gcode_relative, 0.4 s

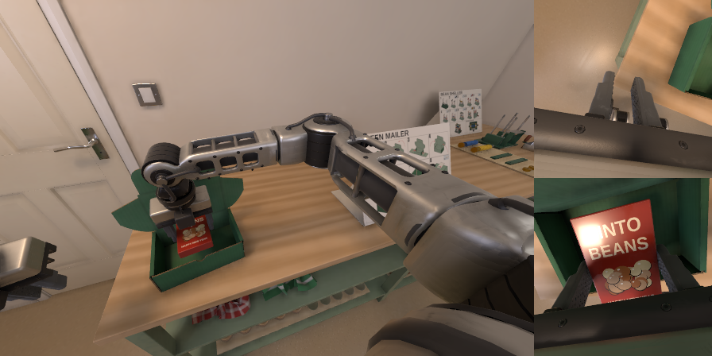R 459 -18 116, 14 -1 -99, -6 -100 0, 74. L 416 219 160, 31 -1 -95, 0 -100 1, 22. Base. Head -29 35. Camera 117 -42 482, 71 -39 -58, -48 -88 0

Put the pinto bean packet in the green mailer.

T1 G91 G1 X10.3 Y-1.8 Z-16.5 A0.0 B0.0 C0.0 S69.3
